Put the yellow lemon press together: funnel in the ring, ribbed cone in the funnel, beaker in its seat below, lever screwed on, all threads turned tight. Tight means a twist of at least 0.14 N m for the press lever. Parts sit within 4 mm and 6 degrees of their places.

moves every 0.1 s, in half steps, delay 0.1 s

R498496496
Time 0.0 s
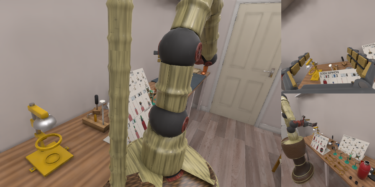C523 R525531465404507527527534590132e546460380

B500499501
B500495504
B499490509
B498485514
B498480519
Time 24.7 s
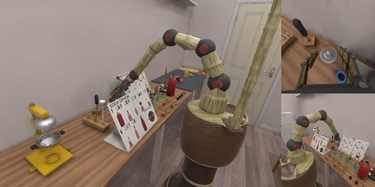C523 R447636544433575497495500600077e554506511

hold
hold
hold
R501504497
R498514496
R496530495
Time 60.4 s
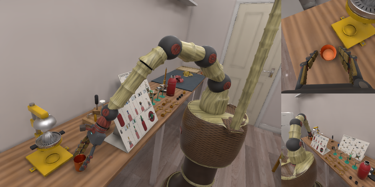C523 R439649384450582472449499586080e541516432

R509504505492516516500
R510508504491520519500
R510508502491524519500
R510508502491526521500
R505506502493530520500
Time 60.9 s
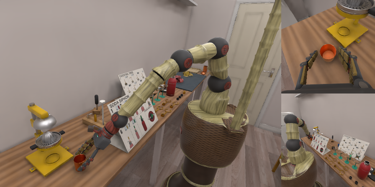C523 R440650384433570477467499594080e559533435

R507508501493532520500
R504504500496532521500
R506504500498530520500
R506502500498530520500
R504502500499528518500
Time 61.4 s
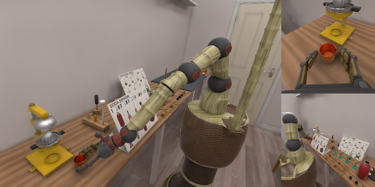C523 R440652384418557495494499600080e566545430

R505502502499524513469
R503498501500516511500
R503496503500510506500
hold
hold
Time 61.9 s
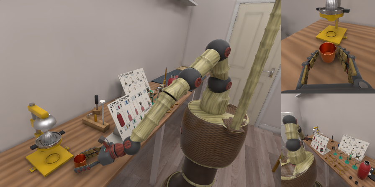C523 R441653384414550507507499600066e566549425

hold
hold
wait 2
R499492503
R493484505
R482474510
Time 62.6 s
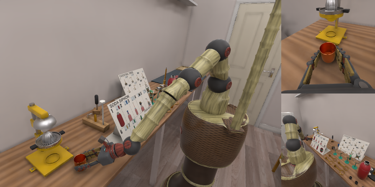C523 R440653384414550506507499600054e566549425

R473470513
R462472518
R453478522
R450486521
R456492518
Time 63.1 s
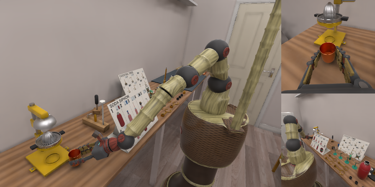C523 R431647388414550506507499600054e560548427

R471496514
R485494511
R494492507
hold
hold
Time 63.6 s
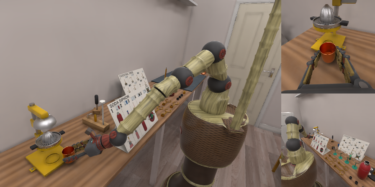C523 R424647390414550506507499600054e558549428

hold
hold
R496496502
R490494502
R478496505
R466494506
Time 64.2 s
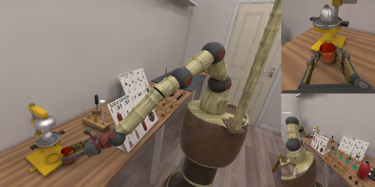C523 R422647390414550507507499600054e556550428

R455496506
R448494504
R448496506
R448494506
R457498505
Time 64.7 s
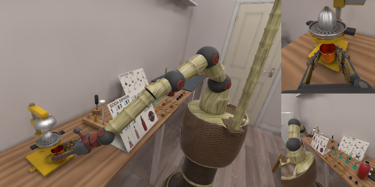C523 R408648391414550507507499600054e547555427

R465500504
R476502504
R486504504
R495502504
R502500504
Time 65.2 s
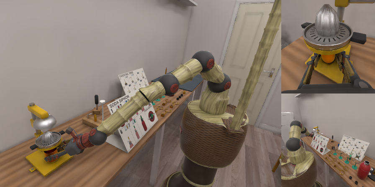C523 R402649391414550506507499600054e543558427

hold
hold
R505498502500500500500
hold
hold
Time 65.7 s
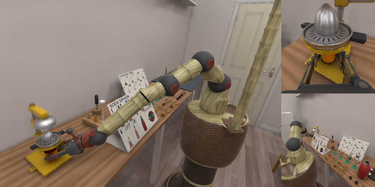C523 R401649392413550506507500600054e543559427

hold
R507498501500500500516
hold
hold
hold
hold
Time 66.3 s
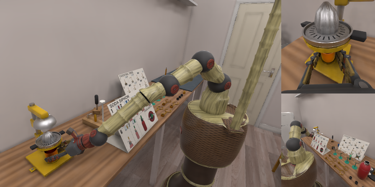C523 R402650391413550506507500600064e543560427

hold
hold
hold
R513494501
R529492501
R551486498500498500500
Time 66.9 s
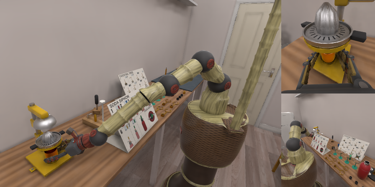C523 R403650391414550506507500600070e545558427

R570478497500498500488
R585468495501494497500
R588456493500488494500
R578436494501482491500
R566422496499476487500
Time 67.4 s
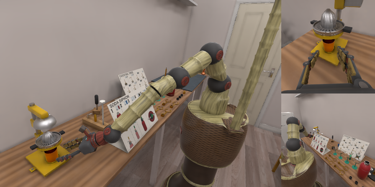C523 R422643390414552501500500600063e559543431

R552406500500470485500
R544400506502468484500
R538396512504466483500
R535398522504466483500
R532398536505468485500
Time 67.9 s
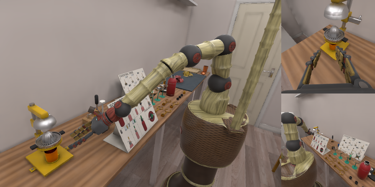C523 R434620390424562480474499597058e566514441

R532402550505470485500
R527410565505474487500
R523420575504478488500
R519432587504482490500
R514440596505484491500
